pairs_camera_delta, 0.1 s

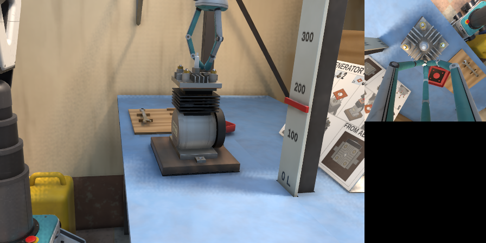R 63 -151 904, -8 97 23, -42 -24 87, 6, tips 0 -10 199, 6 7 199, -6 6 198. Camera 1121, 5 -96 -29

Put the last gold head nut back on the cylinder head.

position x=+0 y=+1 z=+0 rotation rx=+0.0 ry=+0.3 rz=+0.1 grip=+5 thumb thumb_x=+0 thumb_y=-2 thumb_z=+0 index index_x=+2 index_y=+2 index_z=+0 middle middle_x=-2 middle_y=+1 middle_z=+0
